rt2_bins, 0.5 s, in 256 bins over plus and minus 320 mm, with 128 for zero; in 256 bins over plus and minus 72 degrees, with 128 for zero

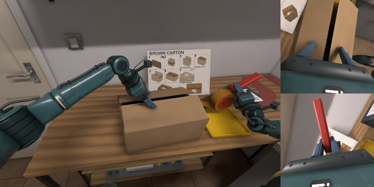R 520 -589 191, 95 -26 18, 0 -58 -81, 22. L 514 -148 195, 0 -58 -81, -100 0 0, 79. Base. Head -12 38. Camera 113 -18 552, 77 -16 -62, -21 -98 0

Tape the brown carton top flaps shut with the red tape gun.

0 128 140 125 128 128 128 255 128 128 115 128 128 128 88 128 128 128 128 128
